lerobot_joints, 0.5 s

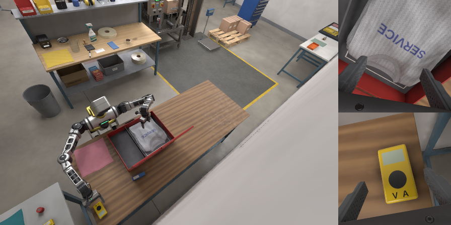R joints 97 41 -92 51 -92 58 8, 698 -359 67, 60 4 -80, 6 -100 0, 90. L joints 131 66 -90 109 -68 112 -112, 364 303 212, 17 0 -99, -35 93 -6, 85. Torso joints 246. Base. Camera 1020 -156 1512, -40 45 -80, 62 78 13
{"right_j1.pos": 96.9, "right_j2.pos": 40.5, "right_j3.pos": -92.4, "right_j4.pos": 51.0, "right_j5.pos": -91.9, "right_j6.pos": 58.2, "right_j7.pos": 8.0, "right_grip.pos": 82, "left_j1.pos": 130.8, "left_j2.pos": 65.6, "left_j3.pos": -90.4, "left_j4.pos": 108.6, "left_j5.pos": -68.0, "left_j6.pos": 111.8, "left_j7.pos": -112.0, "left_grip.pos": 77, "t1.pos": 246.4, "forward.pos": 0.0, "left.pos": 0.0, "turn_left.pos": 0.0}

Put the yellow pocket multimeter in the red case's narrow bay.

{"right_j1.pos": 93.7, "right_j2.pos": 36.7, "right_j3.pos": -91.7, "right_j4.pos": 43.5, "right_j5.pos": -90.3, "right_j6.pos": 56.6, "right_j7.pos": 3.6, "right_grip.pos": 82, "left_j1.pos": 130.8, "left_j2.pos": 65.6, "left_j3.pos": -90.4, "left_j4.pos": 108.6, "left_j5.pos": -68.0, "left_j6.pos": 111.8, "left_j7.pos": -112.0, "left_grip.pos": 77, "t1.pos": 246.4, "forward.pos": 0.0, "left.pos": 0.0, "turn_left.pos": 0.0}
